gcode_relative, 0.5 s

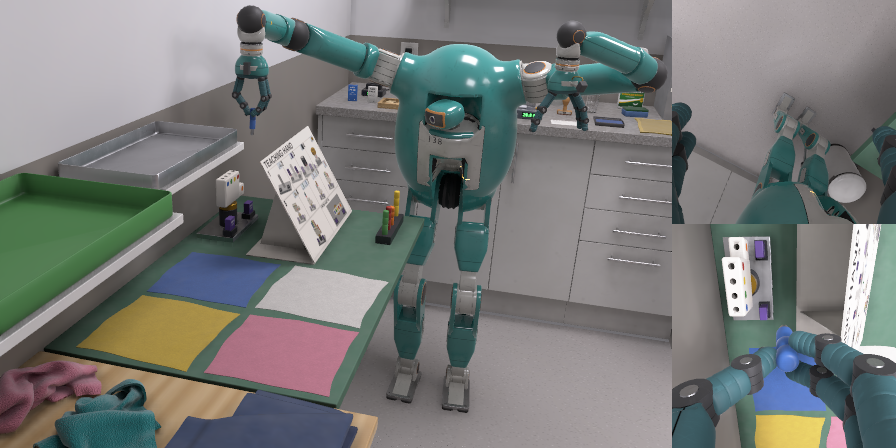R 514 -505 363, 0 0 -100, -2 100 0, 5, tips 0 -12 145, 12 12 147, -12 8 146. L 340 296 354, 0 0 -100, 50 -87 0, 126, tips 0 75 145, 12 -74 147, -12 -74 147. Base. Camera 2300 161 776, -91 -22 -36, -24 97 3

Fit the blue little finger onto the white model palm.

T1 G91 G1 X6.0 Y-71.1 Z-46.6 A-0.1 B-0.1 C-2.6 S0.0
